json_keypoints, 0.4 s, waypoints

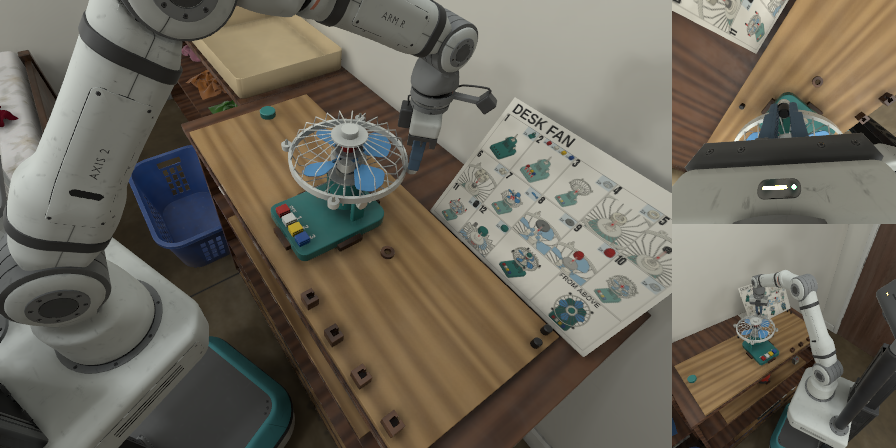R 590 -268 206, -1 0 -100, -93 -37 1, 15. Base. Camera 54 -438 674, 53 34 -78, 57 -82 3
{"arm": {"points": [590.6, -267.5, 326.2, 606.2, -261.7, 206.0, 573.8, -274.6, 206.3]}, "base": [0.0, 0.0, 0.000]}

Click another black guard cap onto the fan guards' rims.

{"arm": {"points": [591.0, -267.3, 327.9, 611.7, -259.6, 207.8, 569.1, -276.5, 208.1]}, "base": [0.2, 0.0, -0.001]}
